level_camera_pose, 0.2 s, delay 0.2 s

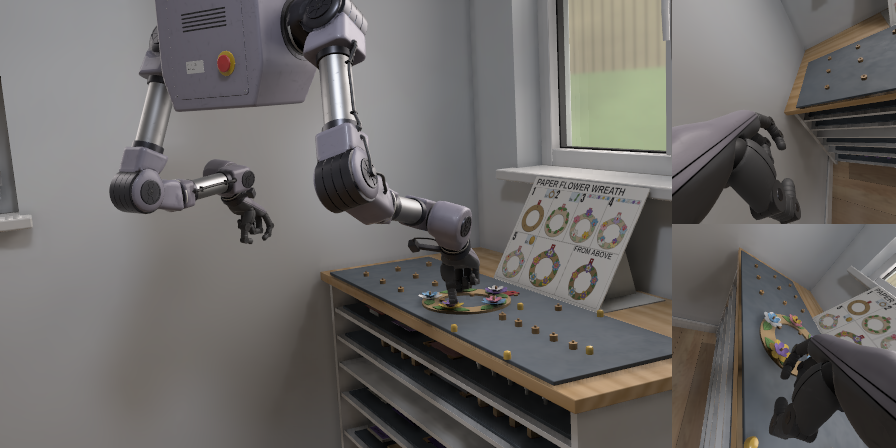R 226 461 1682, 1 100 0, 25 0 97, 13, tips 15 26 108, 23 65 110, 5 43 74, -11 40 66, -27 38 59. L -238 370 2083, 0 100 0, -49 0 -87, 23, tips 15 -20 108, 23 -73 109, 5 -43 74, -11 -40 66, -27 -37 59. Base. Camera 519, -1 16 99, 100 7 0
R556615671501600500525500597013t500500500i500500500m500500500r500500500l500500500 L440593771500600500451500413023t500500500i500500500m500500500r500500500l500500500 B500500500

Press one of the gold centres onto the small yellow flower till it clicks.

R554620658500600500515500599012t500502500i500501500m500500501r500500501l500500501 Lr500500499
